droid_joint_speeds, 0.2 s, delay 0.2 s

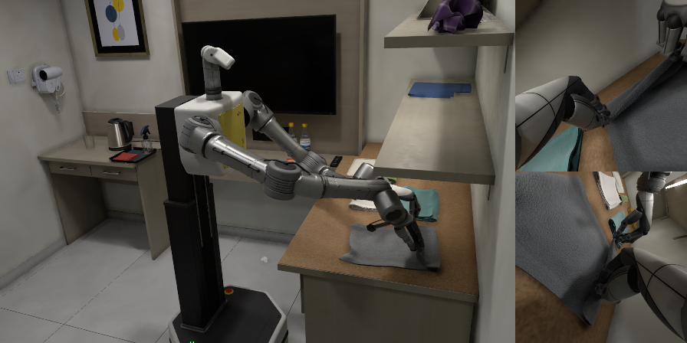R joints 71 36 -77 61 110 -38 -83, 827 -137 61, 49 -1 -87, -9 99 -6, 0, tips 19 52 131, 27 58 135, 5 59 136, -11 49 129. L joints 42 13 -41 75 -7 -63 59, 796 68 62, 30 2 -95, -95 -6 -30, 0, tips 18 -45 135, 26 -57 137, 6 -59 135, -11 -51 131. Torso joints 746. Base. Camera 884 -1544 887, -37 86 -36, 93 37 -7

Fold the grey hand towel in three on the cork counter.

[-0.04, -0.02, 0.01, -0.01, 0.02, -0.15, -0.05, 1.00, 0.000, 0.000, 0.000, 0.000, 0.000, 0.000, 0.000, 0.000, 0.000, 0.000, 0.000, 0.000, 0.00, -0.04, 0.05, 0.02, 0.20, -0.20, -0.10, 1.00, 0.000, 0.000, 0.000, 0.000, 0.000, 0.000, 0.000, 0.000, 0.000, 0.000, 0.000, 0.000, 0.001, 0.000, 0.000, 0.00]
